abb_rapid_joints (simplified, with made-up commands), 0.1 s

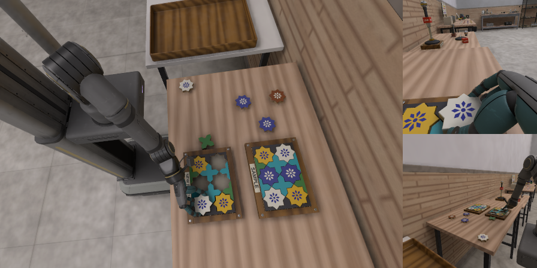R joints 47 35 3 122 33 -38 45, 390 -389 892, 69 -29 -67, -38 -93 1, 32, tips 13 10 104, 12 70 105, 6 38 53. Torso joints 561. Base. Camera 445 -450 1586, -4 41 -91, 99 -9 -8
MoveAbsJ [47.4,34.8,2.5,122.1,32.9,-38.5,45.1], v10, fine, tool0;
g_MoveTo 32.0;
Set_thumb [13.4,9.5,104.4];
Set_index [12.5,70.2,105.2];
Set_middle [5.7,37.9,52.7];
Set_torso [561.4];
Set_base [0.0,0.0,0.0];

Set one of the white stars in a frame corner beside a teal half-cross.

MoveAbsJ [47.5,35.2,2.5,122.0,32.6,-38.7,45.4], v20, fine, tool0;
g_MoveTo 31.1;
Set_thumb [13.9,8.9,104.4];
Set_index [12.4,70.8,105.7];
Set_middle [5.7,37.4,53.3];
